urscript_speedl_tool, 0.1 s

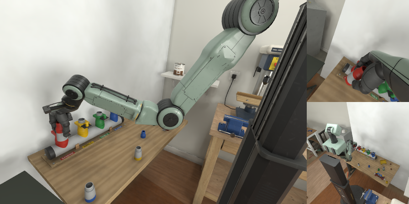R -359 402 535, 0 100 0, -82 0 58, 27, tips 19 34 148, 31 82 150, 8 77 149, -13 51 68. Base. Camera 610, 4 38 92, 99 -10 0

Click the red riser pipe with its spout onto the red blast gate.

speedl(in_tool([-0.043, 0.161, -0.116, 0.00, 0.00, 0.00]), a=5)
rq_move(228)
set_thumb([0.000, 0.000, 0.000])
set_index([0.000, 0.000, 0.000])
set_middle([0.000, 0.000, 0.000])
set_ring([0.000, 0.000, 0.000])
set_base([0.000, 0.000, 0.00])
